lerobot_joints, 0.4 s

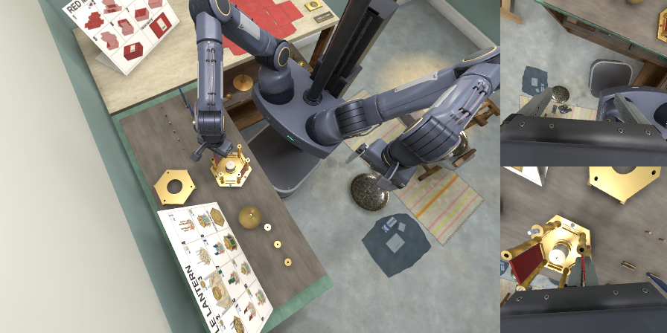R joints -4 41 27 89 -38 68 31, 486 -65 114, 0 1 -100, 26 -97 -1, 3. L joints -26 -20 -21 103 -27 97 3, 266 341 304, 0 0 -100, 0 -100 0, 110. Torso joints 477. Base. Camera 662 223 908, -27 -20 -94, -70 71 5
{"right_j1.pos": -3.7, "right_j2.pos": 41.2, "right_j3.pos": 27.3, "right_j4.pos": 88.9, "right_j5.pos": -38.3, "right_j6.pos": 68.4, "right_j7.pos": 30.7, "right_grip.pos": 3, "left_j1.pos": -26.0, "left_j2.pos": -20.0, "left_j3.pos": -20.9, "left_j4.pos": 103.0, "left_j5.pos": -27.2, "left_j6.pos": 97.3, "left_j7.pos": 3.2, "left_grip.pos": 100, "t1.pos": 476.6, "forward.pos": 0.0, "left.pos": 0.0, "turn_left.pos": 0.0}

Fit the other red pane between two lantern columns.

{"right_j1.pos": -3.7, "right_j2.pos": 41.2, "right_j3.pos": 27.3, "right_j4.pos": 89.0, "right_j5.pos": -38.3, "right_j6.pos": 68.3, "right_j7.pos": 30.7, "right_grip.pos": 17, "left_j1.pos": -26.0, "left_j2.pos": -20.0, "left_j3.pos": -20.9, "left_j4.pos": 103.0, "left_j5.pos": -27.2, "left_j6.pos": 97.3, "left_j7.pos": 3.2, "left_grip.pos": 100, "t1.pos": 476.6, "forward.pos": 0.0, "left.pos": -0.2, "turn_left.pos": 0.0}
